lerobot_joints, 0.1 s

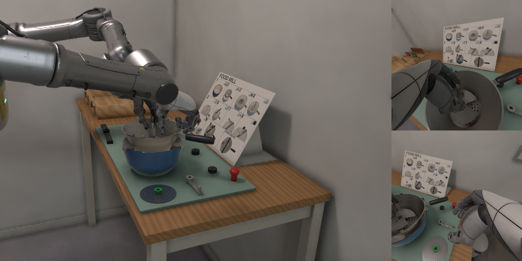R joints 53 105 -63 106 -59 34 -168, 551 -397 238, 0 43 -90, 100 -1 0, 45, tips 14 20 134, 26 81 135, 7 81 136, -11 43 71. L joints 105 11 -85 88 -117 97 -30, 557 -163 182, 30 -24 -92, -71 -70 -5, 41, tips 14 -22 134, 26 -80 136, 7 -80 136, -11 -44 71. Torso joints 743. Base. Camera 220 -1248 560, 40 85 -34, 91 -41 4
{"right_j1.pos": 52.5, "right_j2.pos": 105.1, "right_j3.pos": -63.4, "right_j4.pos": 106.0, "right_j5.pos": -59.4, "right_j6.pos": 33.6, "right_j7.pos": -167.6, "right_grip.pos": 43, "right_thumb_x.pos": 13.6, "right_thumb_y.pos": 20.2, "right_thumb_z.pos": 134.1, "right_index_x.pos": 25.7, "right_index_y.pos": 81.5, "right_index_z.pos": 135.2, "right_middle_x.pos": 7.2, "right_middle_y.pos": 81.4, "right_middle_z.pos": 135.6, "right_ring_x.pos": -10.9, "right_ring_y.pos": 43.5, "right_ring_z.pos": 71.0, "left_j1.pos": 105.1, "left_j2.pos": 11.2, "left_j3.pos": -85.1, "left_j4.pos": 88.5, "left_j5.pos": -117.0, "left_j6.pos": 97.0, "left_j7.pos": -30.0, "left_grip.pos": 40, "left_thumb_x.pos": 13.9, "left_thumb_y.pos": -22.4, "left_thumb_z.pos": 134.2, "left_index_x.pos": 25.7, "left_index_y.pos": -79.5, "left_index_z.pos": 135.7, "left_middle_x.pos": 6.6, "left_middle_y.pos": -79.8, "left_middle_z.pos": 135.6, "left_ring_x.pos": -10.6, "left_ring_y.pos": -43.8, "left_ring_z.pos": 70.8, "t1.pos": 742.5, "forward.pos": 0.0, "left.pos": 0.0, "turn_left.pos": 0.0}

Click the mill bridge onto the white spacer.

{"right_j1.pos": 52.6, "right_j2.pos": 105.1, "right_j3.pos": -63.4, "right_j4.pos": 106.0, "right_j5.pos": -59.5, "right_j6.pos": 33.7, "right_j7.pos": -167.5, "right_grip.pos": 44, "right_thumb_x.pos": 14.0, "right_thumb_y.pos": 19.9, "right_thumb_z.pos": 134.1, "right_index_x.pos": 25.7, "right_index_y.pos": 81.5, "right_index_z.pos": 135.2, "right_middle_x.pos": 7.2, "right_middle_y.pos": 81.4, "right_middle_z.pos": 135.6, "right_ring_x.pos": -10.9, "right_ring_y.pos": 43.7, "right_ring_z.pos": 70.8, "left_j1.pos": 107.5, "left_j2.pos": 13.6, "left_j3.pos": -83.0, "left_j4.pos": 89.2, "left_j5.pos": -114.4, "left_j6.pos": 97.4, "left_j7.pos": -33.6, "left_grip.pos": 43, "left_thumb_x.pos": 13.7, "left_thumb_y.pos": -20.0, "left_thumb_z.pos": 134.2, "left_index_x.pos": 25.7, "left_index_y.pos": -81.5, "left_index_z.pos": 135.7, "left_middle_x.pos": 6.6, "left_middle_y.pos": -81.5, "left_middle_z.pos": 135.6, "left_ring_x.pos": -10.6, "left_ring_y.pos": -43.8, "left_ring_z.pos": 71.4, "t1.pos": 742.5, "forward.pos": 0.0, "left.pos": 0.0, "turn_left.pos": 0.0}
